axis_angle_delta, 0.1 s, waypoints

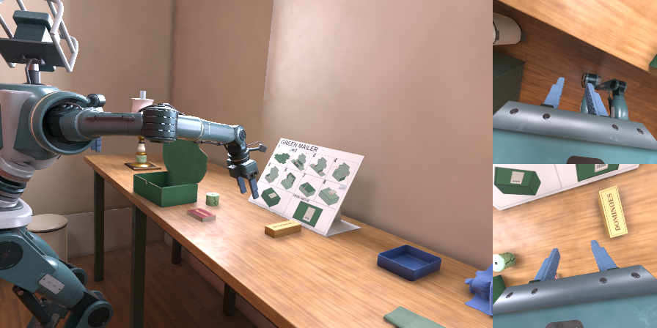R 535 -489 895, 37 -7 -93, -18 -98 1, 60. L 353 291 928, 0 0 -100, -1 -100 0, 40. Base. Camera -346 -1312 1226, 71 68 -19, 70 -71 8

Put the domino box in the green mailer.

right position: 0.0 0.0 0.0
left position: 0.0 0.0 0.0
base: 0.7 -6.2 1.2
